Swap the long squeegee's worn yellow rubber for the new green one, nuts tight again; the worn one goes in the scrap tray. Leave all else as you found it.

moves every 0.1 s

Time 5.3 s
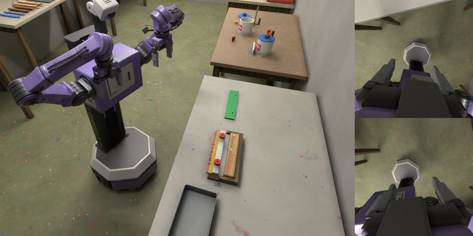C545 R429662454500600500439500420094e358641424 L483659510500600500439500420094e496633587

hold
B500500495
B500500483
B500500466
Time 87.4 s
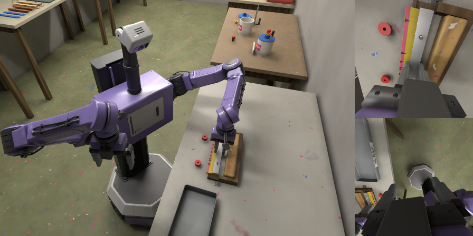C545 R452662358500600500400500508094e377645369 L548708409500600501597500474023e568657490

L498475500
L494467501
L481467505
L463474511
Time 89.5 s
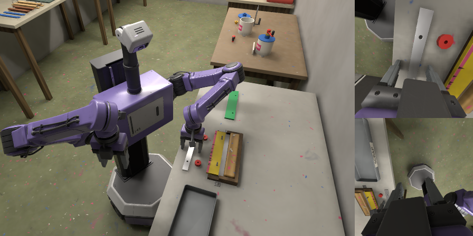C545 R452662358500600500400500508059e377645368 L518716417500600500597500474068e567658484

hold
hold
Le503508499
Le506519495
Le509529493
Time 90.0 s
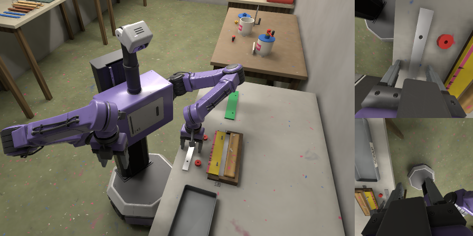C545 R451662358500600500400500508059e377645369 L517716417500600500597500474068e568660484

Le509533491
Le508534491
L501494500e505526492
L500480500e501509495
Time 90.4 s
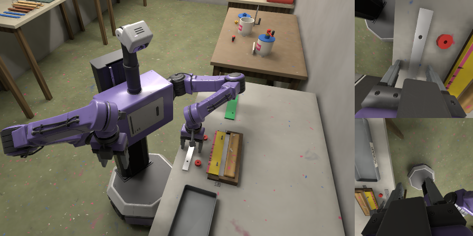C545 R452662358500600500400500508059e377645369 L518715417500600500597500474068e570670481

R506502503500501500500 L501462501e497490499
R518506510 L502447504
R533511518500502500500 L509445513
R547517525500502500500 L522459529
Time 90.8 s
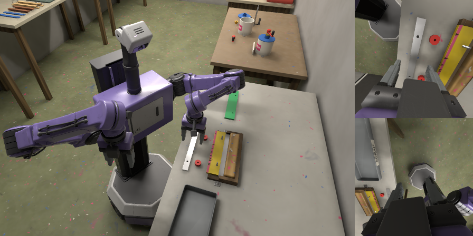C545 R457664361500600500400500510059e380644367 L519700418500600500597500474068e569665482

R557520530500503500500 L535476543
R562522533500503500500e550495484 L543490553
R564523535500503499500e555495486 L545497557
R564524534501503499500 L545500558
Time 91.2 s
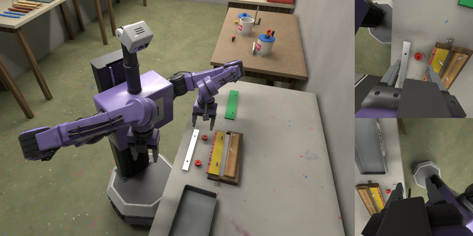C545 R477671372499600499401499513059e395642363 L532695435500600500597500474068e571665501

R564524534501503499500 L545501558
R564523534501503499500 L545501558
R564523534500503499500 L546501558
R564523534500504499500 L545501558
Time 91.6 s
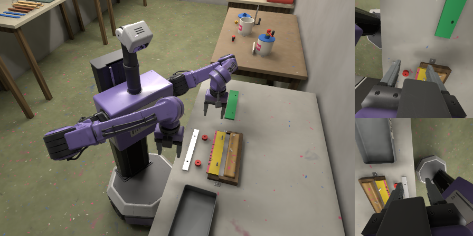C545 R497678383499600500401499517059e415640362 L546695453500600499597500474068e568671526

R556521530 L539501551
R541515522 L528501537
R525509514 L518501523
R515505507500501499500 L510500513
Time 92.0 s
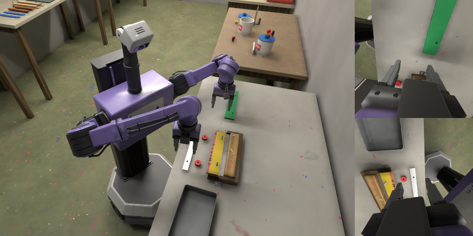C545 R510683390499600500402499519059e430641365 L555696466500600499597500474068e562679539

R510504505 L508500509
R510504505 L507500509
R511504506 L508500510
R511504505 L508500510
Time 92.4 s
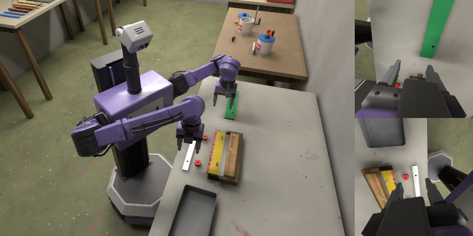C545 R513685392499600500402500520059e433641367 L557696469500600500597500474068e561681542

R510503505 L507500509
R510503505500501500500 L507500508500501500500
R510503505 L507501508
R510504506 L507501509
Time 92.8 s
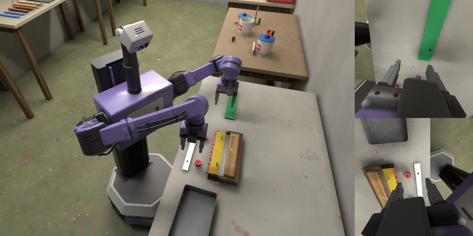C545 R516686394499600500402499520059e437642368 L560696471500600500596500473068e560683544

R515506508500501499500 L511500514500500500500
R530511515500502499500 L521499528
R546517523 L533501542
R557521531500503500500 L543506554e456496542
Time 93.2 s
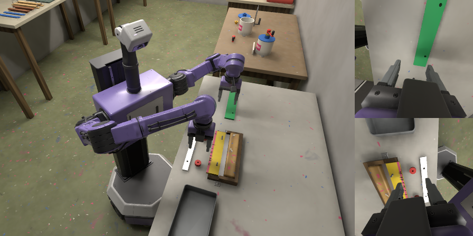C545 R526689398500600500402500522059e445642371 L566696479499600499596501473068e555684549

R561525533500503500500 L544513555
R556533531500503500500 L531522541
R546540524500503499500 L518526524
R529545514 L508521510
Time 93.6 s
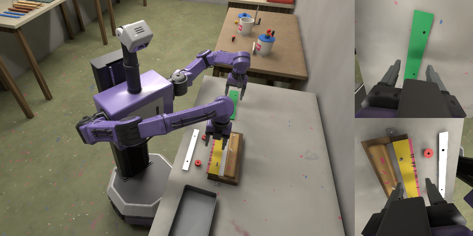C545 R543700408499600500403499525059e462650383 L576703493500600500596500473068e543684560

R515542507
R504534502 L500504500
R500524501
R499514500
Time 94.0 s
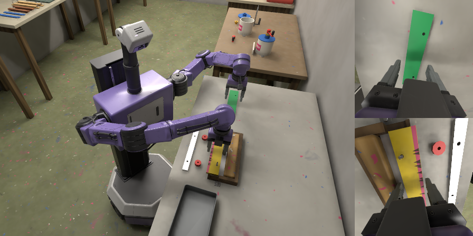C545 R545710409500600500403500526059e465656383 L576704493500600500596500473068e541685561

hold
R500502500
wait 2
R500500500500500500460
R500500500500500500460
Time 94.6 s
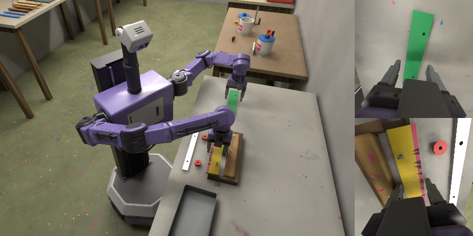C545 R545711409500600500403500526059e465656382 L576704493500600500596500473068e541685561

R500499500500500500460
hold
R500499500500500500490
R500500500500500500490
R500497500500500500490
R500489500
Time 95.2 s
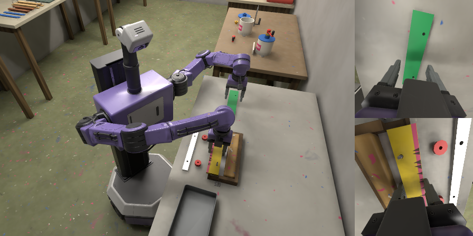C545 R545711409500600500403500526049e466656382 L576704493500600500596500473068e541685561

R500479500
R500472500
R498469496
R493468485500501500500
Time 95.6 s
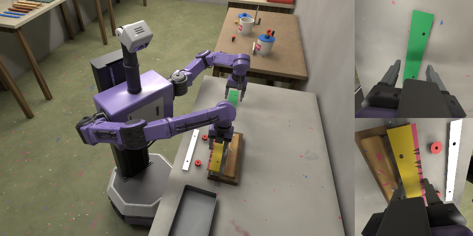C545 R545704409500600500403500526049e465653384 L576704493500600500596500473068e541685561

R487472470
R481480455
R476490444500501500500
R474496439
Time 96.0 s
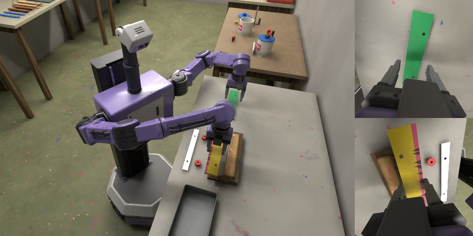C545 R540697398500600500404500527049e459650379 L576704493500600500596500473068e541685561

R473499437500502500500
R473499437
R472500437500502501500
R472500437
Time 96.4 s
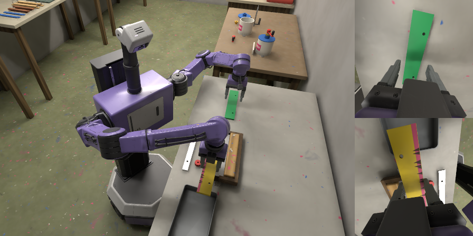C545 R532697377500600500404500528049e449650369 L576704493500600500596500473068e541685561

R473500437
R473499437500501500500
R473499437500502500500
R473499437
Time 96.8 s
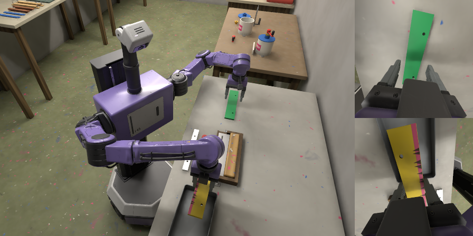C545 R524697357500600501404500530049e441650363 L576704493500600500596500473068e541685561

R473501437
R473504437499501500500
R475508442
R480513453499501500500
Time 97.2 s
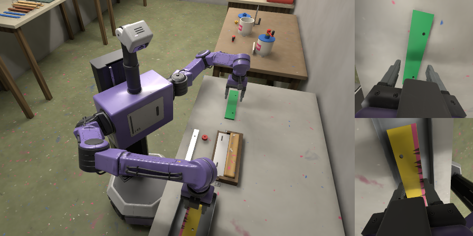C545 R516698337500600500405500531049e436652359 L576704493500600500596500473068e541685561

R485516467
R492513482
hold
hold
